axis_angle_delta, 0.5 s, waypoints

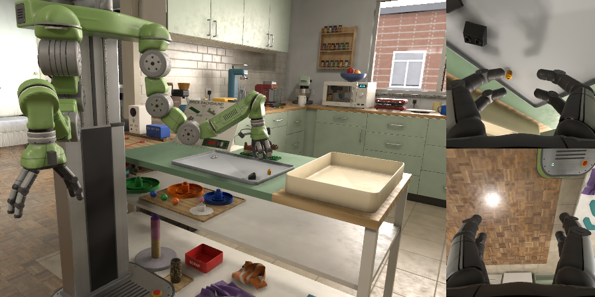R 353 -394 96, 0 0 -100, 0 100 0, 126, tips 18 -74 147, 18 74 147, -18 74 147, -18 -74 147. L 451 468 65, 12 12 -99, -72 69 0, 47, tips 18 32 131, 18 -32 131, -18 -31 131, -18 31 130. Base. Camera 1162 -743 407, -59 78 -21, 79 61 3

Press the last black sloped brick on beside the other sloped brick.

right position: 0.0 0.0 0.0; rotation: 0.73 -0.68 0.08 0.1
left position: 4.0 -8.4 -1.9; rotation: 0.10 -0.13 -0.99 12.7; gripper: 4.7; thumb: 0.0 0.0 0.0; index: 0.0 0.0 0.0; middle: 0.0 0.0 0.0; ring: 0.0 0.0 0.0
base: 0.0 0.0 0.0
